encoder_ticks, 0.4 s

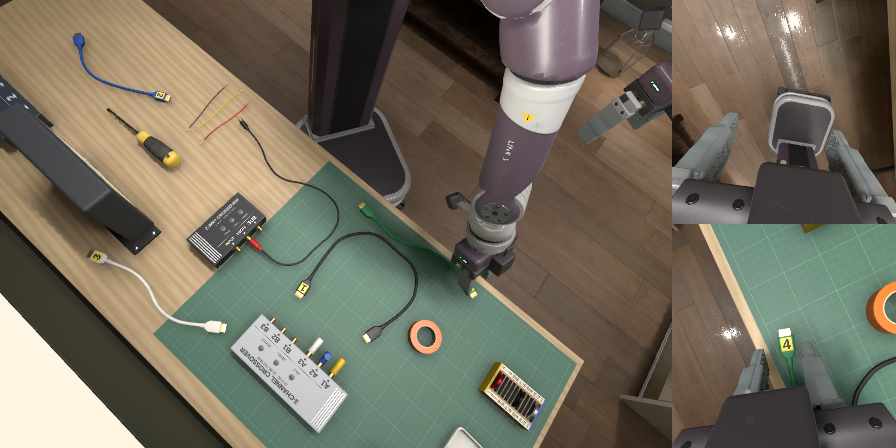R joints -14 64 29 62 -27 0 27, 582 -55 47, 40 11 -91, 26 -97 0, 36. L joints -1 28 22 103 0 27 1, 433 185 226, 0 0 -100, 0 -100 0, 94. Torso joints 787. Base. Camera 577 -395 659, -27 20 -94, 33 94 10
1885,2782,2381,2750,1736,2043,2355,36,2041,2363,2302,3222,2048,2353,2055,94,787,0,0,2048

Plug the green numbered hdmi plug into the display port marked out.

1887,2835,2347,2724,1735,2049,2352,36,2041,2363,2302,3222,2048,2353,2055,94,787,0,0,2048
